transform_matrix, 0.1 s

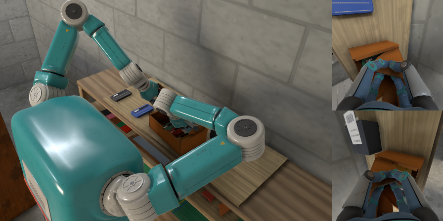R 443 -63 142, 60 3 -80, -56 73 -38, 2, tips 0 -7 122, 8 0 123, 0 8 123, -8 0 122. L 458 132 143, 59 -8 -80, 63 66 41, 3, tips 0 7 123, 7 0 123, 0 -9 123, -9 0 123. Base. Camera -191 -643 853, 53 60 -60, 76 -65 3
right matrix: -0.575 -0.561 0.596 0.443 -0.679 0.733 0.035 -0.063 -0.456 -0.385 -0.802 0.142; gripper: 0.002; thumb: 0.000 -0.007 0.122; index: 0.008 0.000 0.123; middle: 0.000 0.008 0.123; ring: -0.008 0.000 0.122
left matrix: -0.495 0.633 0.595 0.458 0.749 0.658 -0.077 0.132 -0.440 0.408 -0.800 0.143; gripper: 0.003; thumb: 0.000 0.007 0.123; index: 0.007 0.000 0.123; middle: 0.000 -0.009 0.123; ring: -0.009 0.000 0.123
base: 0.000 0.000 0.000

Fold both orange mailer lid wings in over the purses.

right matrix: -0.577 -0.567 0.588 0.442 -0.684 0.729 0.032 -0.063 -0.447 -0.383 -0.808 0.140; gripper: 0.000; thumb: 0.000 -0.001 0.119; index: -0.005 0.000 0.115; middle: 0.002 -0.004 0.116; ring: 0.002 0.000 0.116
left matrix: -0.496 0.647 0.579 0.458 0.751 0.654 -0.087 0.132 -0.435 0.392 -0.811 0.139; gripper: 0.000; thumb: 0.001 -0.003 0.116; index: -0.007 0.002 0.114; middle: 0.004 0.005 0.115; ring: 0.004 0.002 0.114
